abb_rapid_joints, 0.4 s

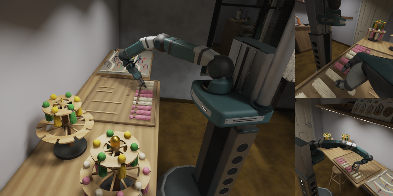R joints 55 78 45 106 -132, 313 -422 50, -56 1 -83, 2 100 0, 18, tips 15 24 125, 16 70 126, 6 44 74. Torso joints 708. Base. Camera 568 741 658, -20 -83 -51, -98 20 6
MoveAbsJ [54.9,77.9,44.9,105.5,-131.9], vmax, fine, tool0;
g_MoveTo 17.9;
Set_thumb [15.4,24.0,124.8];
Set_index [15.6,70.1,125.8];
Set_middle [6.0,43.6,74.0];
Set_torso [708.1];
Set_base [0.0,0.0,0.0];

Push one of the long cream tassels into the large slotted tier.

MoveAbsJ [56.4,79.7,45.7,102.8,-132.2], vmax, fine, tool0;
g_MoveTo 17.5;
Set_thumb [15.2,24.2,124.8];
Set_index [15.5,69.6,125.7];
Set_middle [6.0,43.5,74.2];
